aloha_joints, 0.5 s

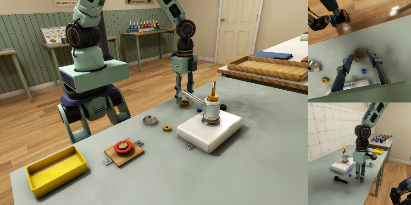R joints -19 34 19 115 -19 34 51, 392 250 37, 0 0 -100, 1 100 0, 57. Torso joints 385. Base. Camera 862 -307 374, -70 57 -44, 65 75 -6
[-0.335, 0.592, 0.324, 2.010, -0.327, 0.586, 0.887, 0.41, 0.385, 0.000, 0.000, 0.000]

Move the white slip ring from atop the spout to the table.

[-0.243, 0.374, 0.410, 1.936, -0.193, 0.864, 0.758, 0.41, 0.385, 0.000, 0.000, 0.000]
